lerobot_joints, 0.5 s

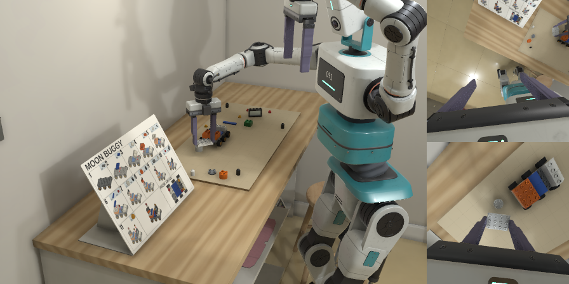R joints 78 54 -87 88 -96 83 -66, 504 -330 75, 0 0 -100, -99 -17 0, 63. L joints 162 29 -118 85 149 -110 50, 330 174 530, 0 0 -100, 0 -100 0, 128. Torso joints 383. Base. Camera 818 1492 923, -17 -89 -42, -98 19 0
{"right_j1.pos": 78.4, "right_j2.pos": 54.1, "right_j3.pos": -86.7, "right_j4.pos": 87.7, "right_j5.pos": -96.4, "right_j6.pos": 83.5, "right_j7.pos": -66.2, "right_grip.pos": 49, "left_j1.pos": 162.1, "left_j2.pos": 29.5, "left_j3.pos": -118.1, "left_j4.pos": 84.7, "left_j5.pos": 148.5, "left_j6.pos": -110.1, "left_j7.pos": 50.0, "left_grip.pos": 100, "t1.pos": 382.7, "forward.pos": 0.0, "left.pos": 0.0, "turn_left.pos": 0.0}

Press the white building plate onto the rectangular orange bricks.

{"right_j1.pos": 77.5, "right_j2.pos": 69.1, "right_j3.pos": -83.9, "right_j4.pos": 93.0, "right_j5.pos": -94.7, "right_j6.pos": 84.6, "right_j7.pos": -35.8, "right_grip.pos": 41, "left_j1.pos": 162.1, "left_j2.pos": 29.5, "left_j3.pos": -118.1, "left_j4.pos": 84.7, "left_j5.pos": 148.4, "left_j6.pos": -110.1, "left_j7.pos": 50.0, "left_grip.pos": 100, "t1.pos": 382.7, "forward.pos": 0.0, "left.pos": 0.0, "turn_left.pos": 0.0}
